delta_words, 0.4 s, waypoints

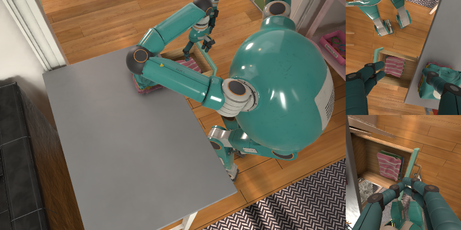R 175 978 1034, -13 95 -29, 71 29 64, 0, tips 0 -5 146, 12 6 147, -12 7 147. L 115 871 804, 0 100 0, -81 0 -59, 79, tips 0 49 146, 12 -48 146, -12 -47 147. Base. Camera 1740, 2 87 50, 100 -2 0

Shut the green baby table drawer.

R right 30 down 26 away 3 tipnear 5 ccw 9 tipleft 6t500514492i500489494m500489495 L left 39 up 24 near 62 tipnear 1 ccw 6 open 1t500500500i500500501m500500500 B500500500
